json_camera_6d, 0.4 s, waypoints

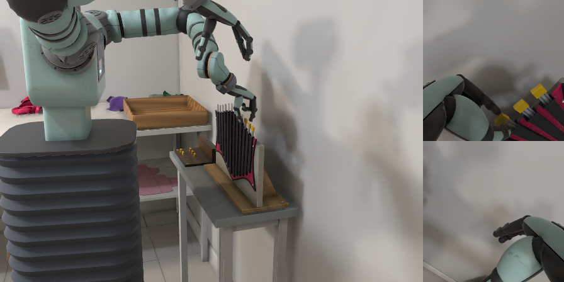R 24 -179 915, 0 96 30, 99 -4 14, 81, tips 13 -10 103, 18 89 104, 3 90 105. L 105 -67 1324, 7 92 38, -94 19 -29, 10, tips 13 -23 105, 13 -54 106, 5 -36 56. Base. Camera 581, 0 -96 -29
{"right": {"position": [0.024, -0.179, 0.915], "rotation": [-0.144, -0.293, 0.945, 0.990, -0.043, 0.138], "gripper": 0.081, "thumb": [0.013, -0.010, 0.103], "index": [0.018, 0.089, 0.104], "middle": [0.003, 0.090, 0.105]}, "left": {"position": [0.105, -0.067, 1.324], "rotation": [0.342, 0.340, -0.876, -0.937, 0.191, -0.292], "gripper": 0.010, "thumb": [0.013, -0.023, 0.105], "index": [0.013, -0.054, 0.106], "middle": [0.005, -0.036, 0.056]}, "base": [0.000, 0.000, 0.000]}

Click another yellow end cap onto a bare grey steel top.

{"right": {"position": [0.024, -0.179, 0.915], "rotation": [-0.143, -0.293, 0.945, 0.990, -0.044, 0.137], "gripper": 0.081, "thumb": [0.013, -0.010, 0.103], "index": [0.018, 0.089, 0.104], "middle": [0.003, 0.090, 0.105]}, "left": {"position": [0.105, -0.067, 1.324], "rotation": [0.340, 0.337, -0.878, -0.938, 0.193, -0.289], "gripper": 0.011, "thumb": [0.013, -0.023, 0.105], "index": [0.013, -0.056, 0.106], "middle": [0.005, -0.036, 0.061]}, "base": [0.000, 0.000, 0.000]}
